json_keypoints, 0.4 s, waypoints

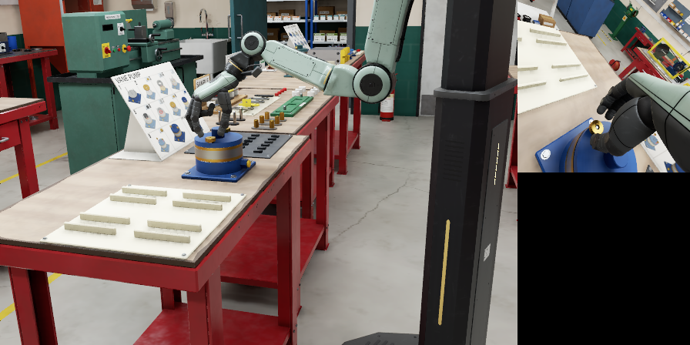R 528 221 134, 4 4 -100, 66 75 6, 38, tips 19 27 149, 30 84 150, 8 85 150, -13 49 80. Base. Camera -507 1352 490, 58 -76 -30, -80 -60 -2
{"arm": {"points": [523.1, 216.7, 254.0, 509.3, 199.4, 132.6, 547.4, 242.9, 135.9], "thumb": [19.1, 27.5, 149.0], "index": [30.5, 84.4, 150.1], "middle": [8.4, 84.5, 149.6], "ring": [-13.3, 48.6, 79.6]}, "base": [0.0, 0.0, 0.000]}

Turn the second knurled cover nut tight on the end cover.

{"arm": {"points": [525.7, 213.6, 242.5, 516.7, 193.7, 121.1, 540.8, 245.8, 124.4], "thumb": [19.3, 27.8, 149.0], "index": [30.3, 85.2, 150.2], "middle": [8.4, 84.6, 149.7], "ring": [-13.3, 48.2, 78.9]}}
